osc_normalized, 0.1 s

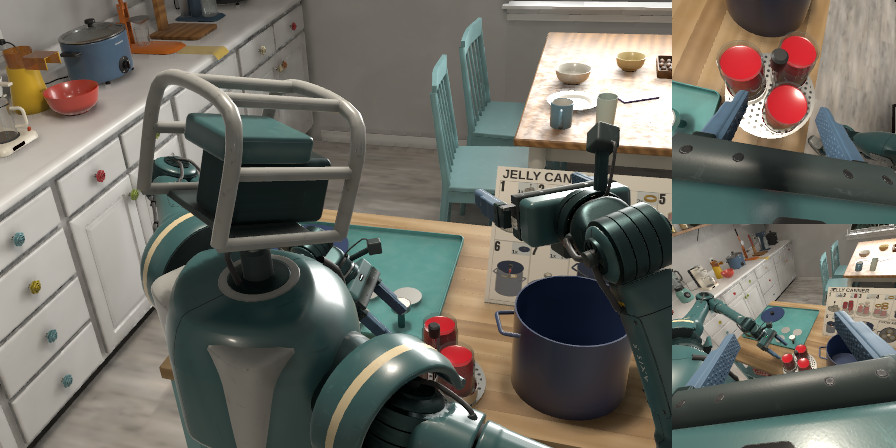R 291 -205 1454, 45 86 -23, 89 -46 1, 110. L 373 143 1020, 40 -57 -71, -82 -57 0, 78. Base. Camera -345 -677 1876, 51 69 -51, 78 -63 -8

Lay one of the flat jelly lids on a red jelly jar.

[0.000, 0.000, 0.000, 0.000, 0.000, 0.000, -1.00, 0.110, 0.046, 0.064, 0.020, 0.009, 0.030, -0.43, 0.000, 0.000, 0.000]
